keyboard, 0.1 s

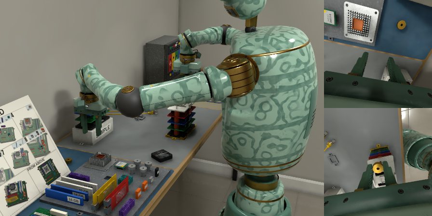R 110 525 1693, 1 100 0, 93 -1 -38, 24. L -254 596 1387, 0 100 0, -92 0 39, 46. Base. Camera 698, 0 34 94, 100 -1 0

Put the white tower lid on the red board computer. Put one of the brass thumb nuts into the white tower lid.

R> a1 s12 x4 L> a20 f4 s10
